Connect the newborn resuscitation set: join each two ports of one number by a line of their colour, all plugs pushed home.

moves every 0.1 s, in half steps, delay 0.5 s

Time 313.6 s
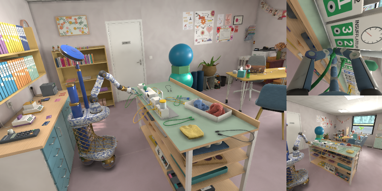C521 R456687769587546514545434439009t500487645i509505645m487506646e362598722

R510498500526500508500t499525484
R510498500528500510500t499525484
R510500500530500509500t499524484i476484480
R512500500543500513500t499524484
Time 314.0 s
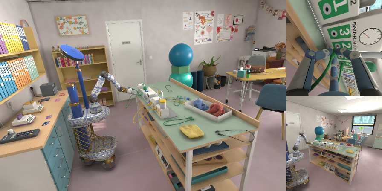C521 R459687770591537519541435436009t500487645i509505645m487506646e366600722

R514500500554500518500t499524484
R514502498549500516500t499524484
R512502500532498511500t499524485
R513502504489498496500t499524485i476485481
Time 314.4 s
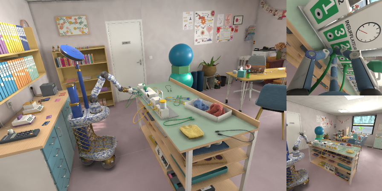C521 R461686771588538527544450425009t500487645i509506645m487506646e368600718

R511502508448500482500t498525485
R510502511429500475500t498525484
R512502510427500476500t498525484m529480475
R511502508438502480500t498525484
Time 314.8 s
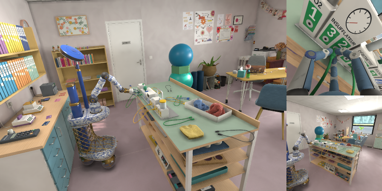C521 R462686771585536538547481414009t500487645i509505645m487506645e372601710

R511502506457502485500t498525484i477484481m530481475
R511502502502502500500t498524485
R512500498549500514500t498524485i478484482
R514500498571500523500t498524485
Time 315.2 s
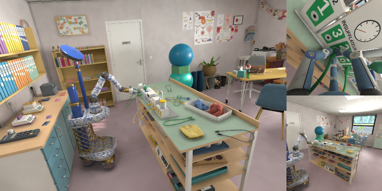C521 R463686771589537527544448427009t500487645i508506645m486505645e369601717

R516502497571500523500t498524485m531480474
R516502499558498519500t498524485
R516502501538498512500i472484476m531483475
R515502506495500497500
